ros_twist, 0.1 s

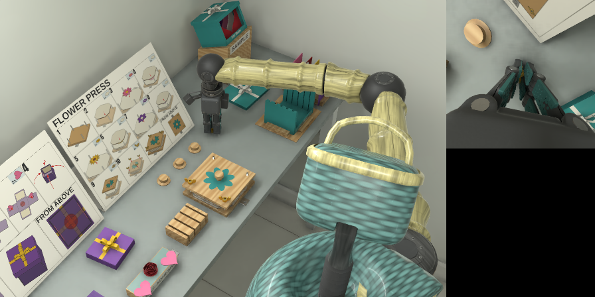R 854 -297 821, 0 0 -100, 74 -67 0, 8. Base. Camera -290 462 2143, 57 -40 -72, -57 -82 0

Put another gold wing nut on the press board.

twist: {linear: {x: 0.001, y: 0.002, z: 0.032}, angular: {x: 0.00, y: 0.00, z: 0.00}}
gripper: {position: 0.000}
cmd_vel: {linear: {x: 0.000, y: 0.000}, angular: {z: 0.00}}
